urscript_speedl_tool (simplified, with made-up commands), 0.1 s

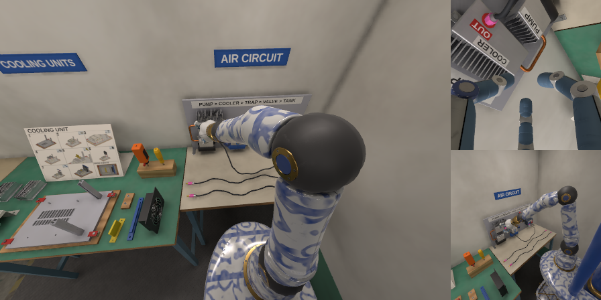R -102 452 561, -37 57 73, -85 10 -51, 35, tips 0 -25 146, 22 13 147, -22 13 146. Base. Camera 735, 0 72 69, 100 0 0

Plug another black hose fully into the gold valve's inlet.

speedl(in_tool([-0.024, 0.045, -0.007, -0.18, 0.10, -0.18]), a=5)
rq_move(191)
set_thumb([0.000, 0.000, 0.000])
set_index([0.000, 0.000, 0.000])
set_middle([0.000, 0.000, 0.000])
set_base([0.000, 0.000, 0.00])
